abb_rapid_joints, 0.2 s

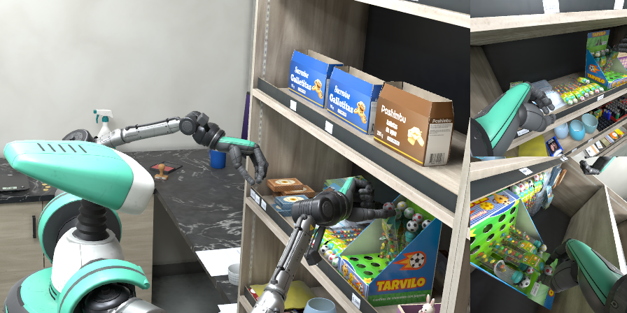R joints 106 64 -68 104 78 -40 -64, 601 -218 192, 98 -16 -12, 15 99 -3, 9, tips 15 30 124, 15 64 125, 7 44 67, -10 42 60, -21 40 55. L joints -9 109 43 113 117 -45 38, 472 197 124, 20 -56 -81, -95 10 -30, 5, tips 15 -37 125, 21 -57 125, 4 -57 125, -13 -57 122, -28 -60 109. Torso joints 300. Base. Camera -201 -1465 745, 33 89 -30, 94 -33 5
T_ROB_R: MoveAbsJ [105.8,63.8,-68.0,104.3,77.6,-40.1,-63.8], vmax, fine, tool0;
T_ROB_R: g_MoveTo 9.1;
T_ROB_R: Set_thumb [15.1,29.7,124.5];
T_ROB_R: Set_index [15.1,63.6,125.3];
T_ROB_R: Set_middle [6.8,43.9,67.3];
T_ROB_R: Set_ring [-9.9,41.7,60.2];
T_ROB_R: Set_little [-21.1,40.5,54.6];
T_ROB_L: MoveAbsJ [-8.6,108.8,42.8,112.9,117.1,-45.5,37.8], vmax, fine, tool0;
T_ROB_L: g_MoveTo 5.2;
T_ROB_L: Set_thumb [14.7,-36.8,124.5];
T_ROB_L: Set_index [21.2,-57.1,125.2];
T_ROB_L: Set_middle [4.1,-56.7,125.1];
T_ROB_L: Set_ring [-12.5,-57.2,121.8];
T_ROB_L: Set_little [-27.8,-59.6,109.4];
Set_torso [300.3];
Set_base [0.0,0.0,0.0];

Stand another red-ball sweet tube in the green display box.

T_ROB_R: MoveAbsJ [106.7,61.3,-67.3,95.0,98.8,-43.9,-85.2], vmax, fine, tool0;
T_ROB_R: g_MoveTo 0.0;
T_ROB_R: Set_thumb [15.4,34.5,123.5];
T_ROB_R: Set_index [15.4,59.1,124.2];
T_ROB_R: Set_middle [6.8,44.0,67.5];
T_ROB_R: Set_ring [-10.0,41.7,59.5];
T_ROB_R: Set_little [-21.4,40.5,54.0];
T_ROB_L: MoveAbsJ [-8.6,108.8,42.8,112.8,117.2,-45.5,37.7], vmax, fine, tool0;
T_ROB_L: g_MoveTo 5.3;
T_ROB_L: Set_thumb [14.6,-36.7,124.1];
T_ROB_L: Set_index [21.2,-57.2,125.2];
T_ROB_L: Set_middle [4.1,-56.9,125.2];
T_ROB_L: Set_ring [-12.5,-57.1,121.8];
T_ROB_L: Set_little [-27.8,-59.4,109.4];
Set_base [-0.1,0.0,0.0];
